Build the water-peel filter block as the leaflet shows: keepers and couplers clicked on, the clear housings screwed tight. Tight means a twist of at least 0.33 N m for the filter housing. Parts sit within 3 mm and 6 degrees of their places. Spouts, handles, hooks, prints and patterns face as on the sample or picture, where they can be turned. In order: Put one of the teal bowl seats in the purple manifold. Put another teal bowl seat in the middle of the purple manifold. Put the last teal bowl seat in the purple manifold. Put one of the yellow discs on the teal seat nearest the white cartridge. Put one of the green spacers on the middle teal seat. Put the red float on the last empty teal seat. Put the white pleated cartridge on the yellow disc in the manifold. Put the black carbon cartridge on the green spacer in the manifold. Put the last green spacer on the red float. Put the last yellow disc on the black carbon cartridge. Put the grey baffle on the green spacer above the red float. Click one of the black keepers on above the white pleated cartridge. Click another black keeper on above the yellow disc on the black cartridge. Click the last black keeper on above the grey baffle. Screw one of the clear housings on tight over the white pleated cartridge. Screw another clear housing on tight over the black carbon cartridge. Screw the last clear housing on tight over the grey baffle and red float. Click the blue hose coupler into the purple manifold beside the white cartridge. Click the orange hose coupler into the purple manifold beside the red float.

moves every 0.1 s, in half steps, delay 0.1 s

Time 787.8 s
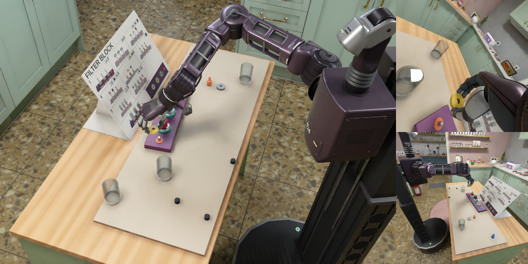C548 R473763490497600509405500470027t512518605i520558606m505558605r492534552l482533546e532697536

R525498606500510498500e601504589
R523500604500510498500e601512579
R522502601500510498500e603520571
R520506593502510500500e597520559
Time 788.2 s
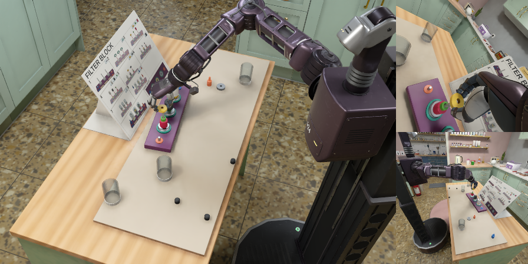C548 R479762513498600510403500477027t512518605i520558606m505558605r492534552l482533546e547697550

R517510578502508500500
R512512554500506498500
R506512534500504498500
R502510517
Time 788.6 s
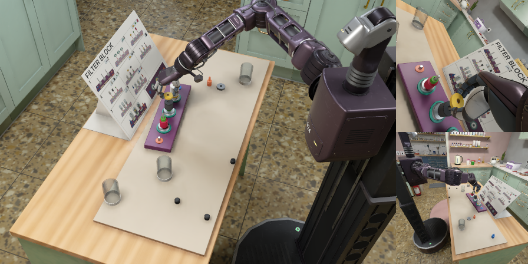C548 R483763528499600510402500482027t512518605i520558606m505558605r492534552l482533546e558699557

hold
hold
hold
hold
R497504497
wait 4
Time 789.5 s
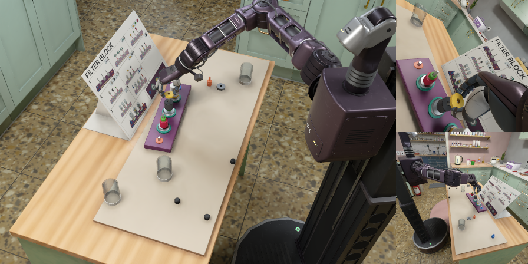C548 R483764530499599510402501483027t512518605i520558606m505558605r492534552l482533546e559700558

hold
R497504495
hold
hold
R497502495
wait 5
R497510497
R496516499
R498518500
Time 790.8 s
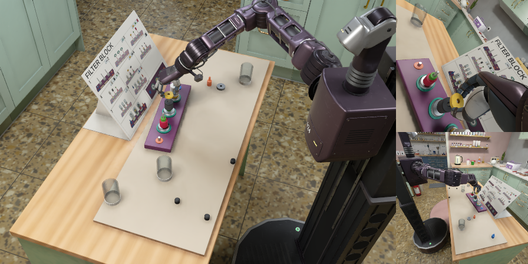C548 R483764530499599510402501482027t512518605i520558606m505558605r492534552l482533546e559700558

R499520498
R499524496
R497526495
R497522497
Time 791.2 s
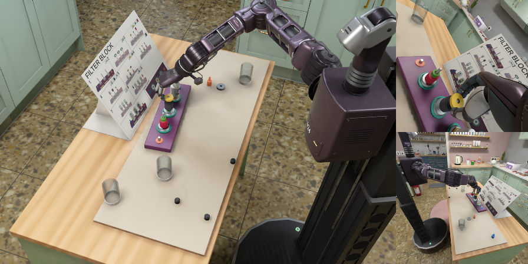C548 R483768530499599510402501482027t512518605i520558606m505558605r492534552l482533546e558701557

R497516497502502500500
R497510497
R499506498500500500500
R499504498
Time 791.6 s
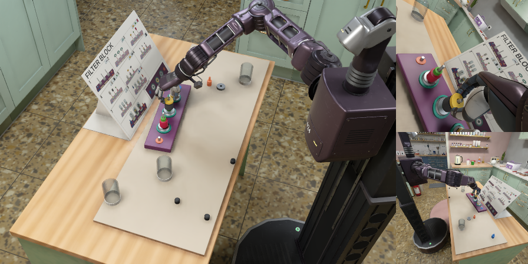C548 R483771530498599511401500483027t512518605i520558606m505558605r492534552l482533546e557702557

hold
Rt501504499i500497499
Rt500502500i500499500m500499500
R497500497t500499500i500501500m500501500
R498488501500502500500t500497500i500504500m500504500
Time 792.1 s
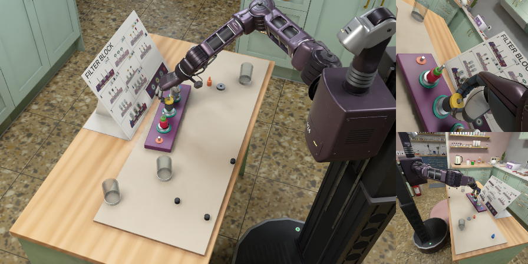C548 R483771530498599510401500483028t512517605i520558606m505558606r492534552l482533546e557702557

R498476510500506500500t500495500i500506500m500506500
R501476523500512500500t500491500i500512500m500510500r500500502l500500501
R504482536498518500500t500495500i500508500l500499502
R507492551498524501500m500504500r500499502l500499503
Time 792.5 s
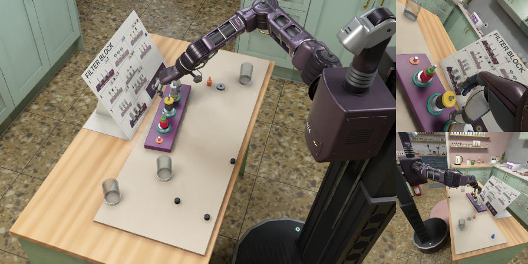C548 R484766534499600510401500489043t512511605i520567606m505566606r492534552l482533547e560701558

R510500562498530501500r500500502
R517504568498534500500
R525504569498536500500l500500501
R534506567498536501500r500500501
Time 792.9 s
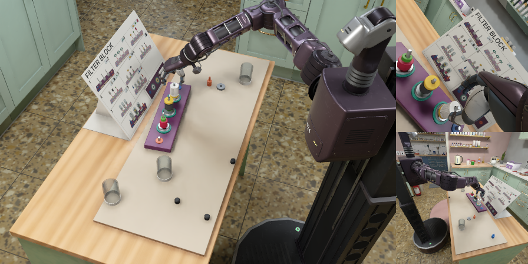C548 R487765548500600508401499512047t512510605i520569606m505568606r492534555l482532549e567703561

R540510565498536501500
R548516558498538501500
R556520552498536501500
R563524545498536500500
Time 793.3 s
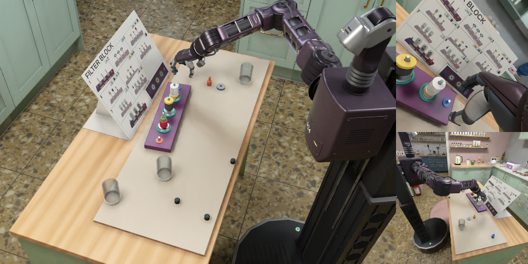C548 R497767562500600505408498539047t512510605i520569606m505568606r492534555l482532550e577706564

R570526537496536499500
R576524528496536501500
R579524522498536501500e595524497
R581524513498536500500e592526493
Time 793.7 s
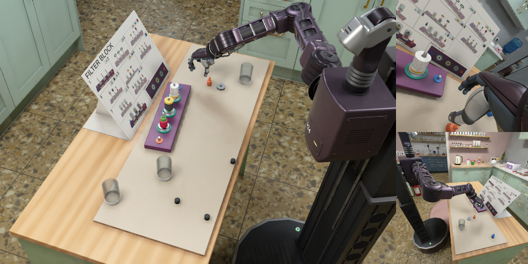C548 R513772571500600502422498562047t512510605i520569606m505568606r492534555l482532550e591709565

R577524505496534499500e587522489
R566522501496528499500e577518487
R552518498498522500500e565514486
R534512496499514498500e554512488
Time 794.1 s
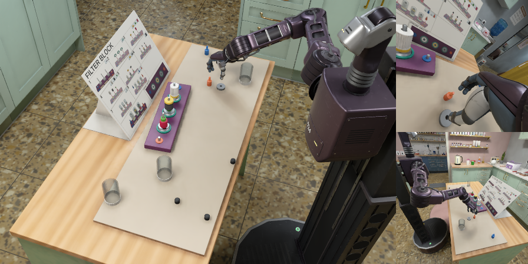C548 R529776573500600500438500579046t512510605i520569606m505568606r492534555l482532550e604713564

R518508494499508498500
R505506495500504500500
hold
hold
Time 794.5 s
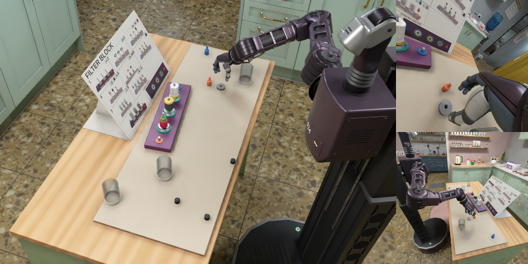C548 R533777573500600500443500582046t512510605i520569606m505568606r492534555l482532550e608714563

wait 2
R497514495500500498500
R497526495
R495538495
R495544495
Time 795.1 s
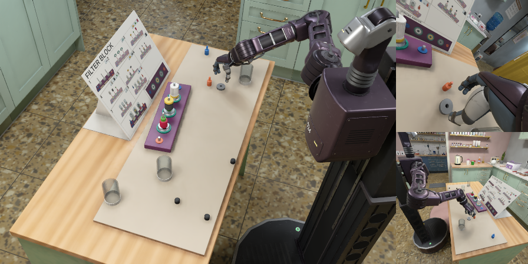C548 R533779573500600500443500582046t512510605i520569606m505568606r492534555l482532550e607714563

R497546495e498488501
R497546495e495484503
R497536495e498488501
R497522495e506494499
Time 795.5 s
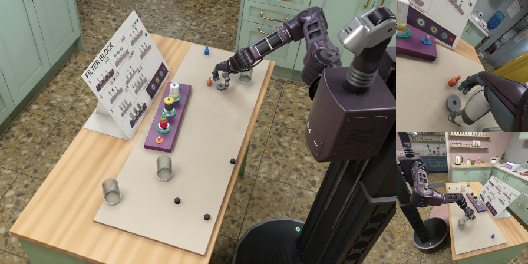C548 R533788573500600500443500582046t512510605i520569606m505568606r492534555l482532550e602712564

R497512495
hold
hold
hold
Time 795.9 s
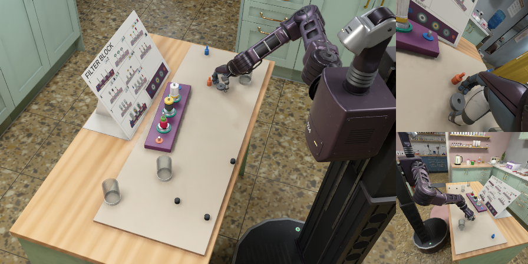C548 R533791573500600500443500582047t512510605i520569606m505568606r492534555l482532550e600711565

hold
Rt500505500i500495500m500495500
hold
Ri500495500m500494500
Rt500504500i500494500m500494500
Rt500504500i500493500m500494500
Rt500504500i500493500m500494500
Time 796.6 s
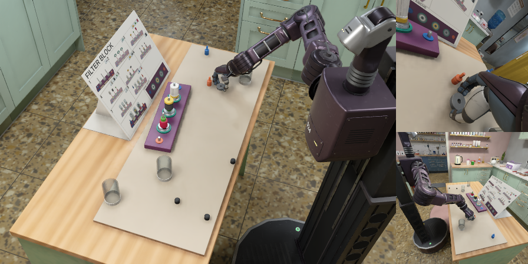C548 R533791573500600500443500582036t512514605i520563606m505563606r492534555l482532550e600711565

Rt500505500i499492500m500494500
Rt500500499i499492499m500499499
R499504496t500503499i499496499m500498499
Rt501508498i499496498m500497498r500500498l501501498
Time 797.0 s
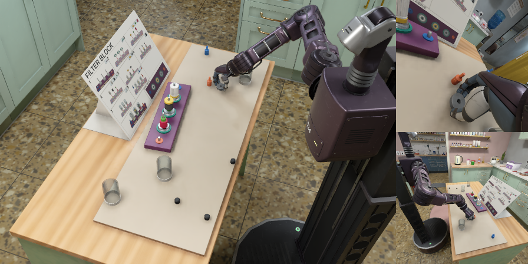C548 R533791573500600500443500582030t512516605i520558606m505559606r492534555l482532550e600711565

R499498496m500497499
R497486497r500500497
R495470495t501507499l500500498
R493452494r500500498l500500498
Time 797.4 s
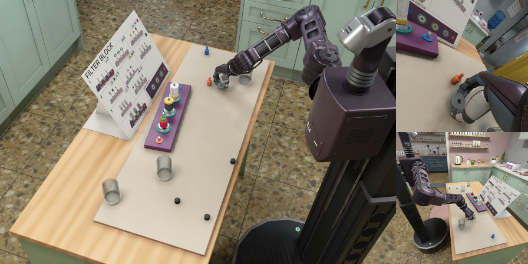C548 R533789573500600500443500582029t512516604i520558605m505558605r492534553l482533548e601711565

R487444487500496500500
R474448478500492500500t500507499r500500498l500501498
R457458463500486498500e504500499
R438470447500478498500e485498503
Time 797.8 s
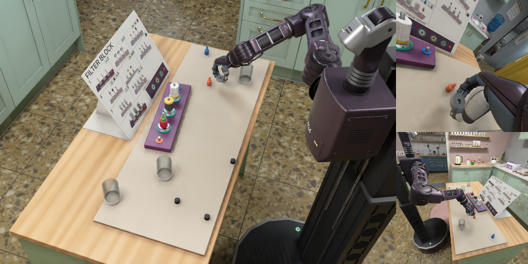C548 R531778571500600500441500580029t513516604i520558605m505558605r492534551l482534546e603709564

R425476435500474500500e469498503
R420476428498472500500r500501499
R420474422498470500500
R420474418500470500500
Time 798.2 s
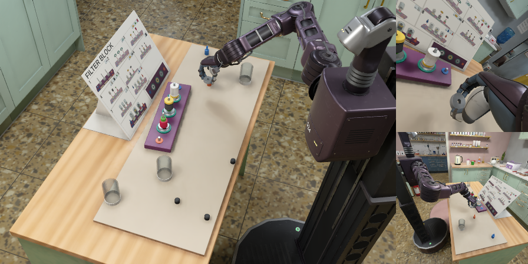C548 R517771558500600500427500569029t512516604i520558605m505558605r492534550l482534545e590708565

R425476417500470500500
R427476415500470500500
R428476413500470500500
R428480412500470500500
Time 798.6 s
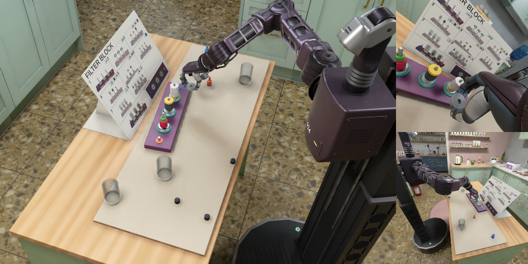C548 R501765541500600500414500550029t512516604i520558605m505558605r492535550l482534545e572705563

R432488411500470500500
R437494409500472500500
R445502418500476500500
R455508430500478500500e477488484
